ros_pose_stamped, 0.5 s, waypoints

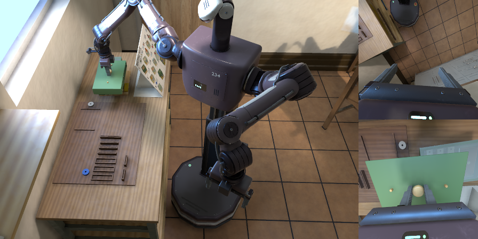R 58 -678 1083, 0 0 -100, -85 -53 0, 29. L 545 285 1404, 0 0 -100, 0 100 0, 110. Base. Camera 966 382 2266, -53 -34 -77, -53 85 -1
right_pose: {position: {x: 0.0577, y: -0.6781, z: 1.0829}, orientation: {x: -0.874, y: 0.487, z: -0.001, w: 0.002}}
right_gripper: {position: 0.0289}
left_pose: {position: {x: 0.5446, y: 0.2846, z: 1.4042}, orientation: {x: 0.000, y: -1.000, z: -0.001, w: 0.001}}
left_gripper: {position: 0.1100}
base: {forward: 0.0000, left: 0.0000, turn_left: 0.000}

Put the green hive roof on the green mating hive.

right_pose: {position: {x: -0.0145, y: -0.7608, z: 1.0854}, orientation: {x: -0.880, y: 0.475, z: 0.001, w: 0.000}}
right_gripper: {position: 0.0205}
left_pose: {position: {x: 0.5445, y: 0.2851, z: 1.4038}, orientation: {x: 0.000, y: -1.000, z: 0.000, w: 0.000}}
base: {forward: 0.0001, left: -0.0001, turn_left: 0.000}
